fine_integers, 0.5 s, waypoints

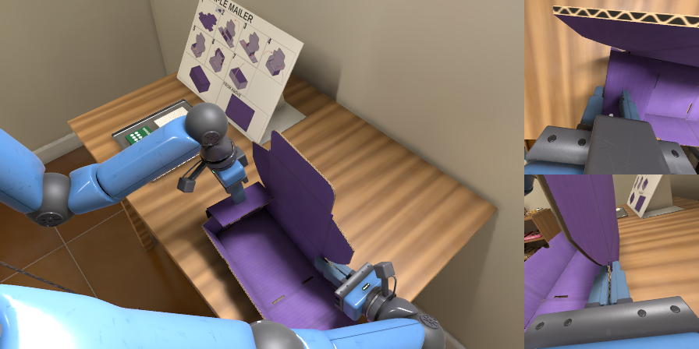R 531 -190 55, -1 98 -22, 100 1 -1, 6. L 484 42 98, 17 -5 -98, -12 -99 3, 28. Base. Camera 203 -388 774, 41 49 -77, 77 -64 0
53099,-19047,5503,-13642,-13648,-10793,617,48366,4165,9845,30849,-1811,2723,2839,0,0,0

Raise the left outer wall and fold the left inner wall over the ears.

53208,-19111,5580,-13624,-13696,-10787,0,44565,5767,12610,29229,4254,4562,7800,-14,6,4
